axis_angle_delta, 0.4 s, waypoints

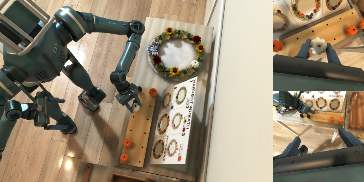R 357 -121 1126, 47 60 -65, 80 -59 3, 110. L 514 162 909, 57 -6 -82, -11 -99 0, 45. Base. Camera 854 -151 2336, -26 25 -93, 73 69 -2

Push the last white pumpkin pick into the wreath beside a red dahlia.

right position: 0.0 0.0 0.0
left position: -3.9 14.7 0.7; rotation: 0.01 0.02 1.00 11.7; gripper: 3.9
base: 0.0 0.0 0.0
